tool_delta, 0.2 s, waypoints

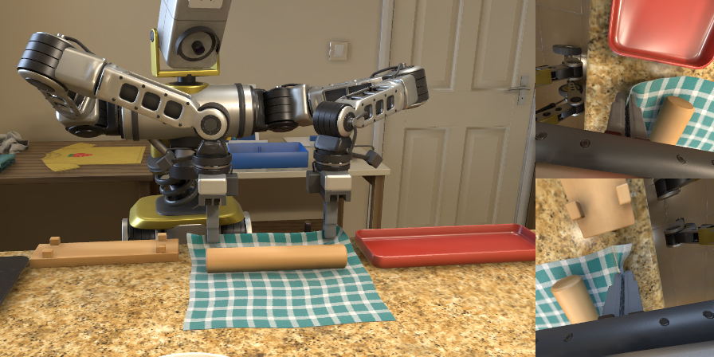R -94 380 929, 0 100 -2, -10 2 99, 2. L 122 377 951, 0 100 -2, 10 -2 -99, 3. Base. Camera 415, 0 28 96, 100 -2 0

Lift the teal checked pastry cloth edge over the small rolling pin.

R503469461514500500498 L496541461486500500497 B500500500
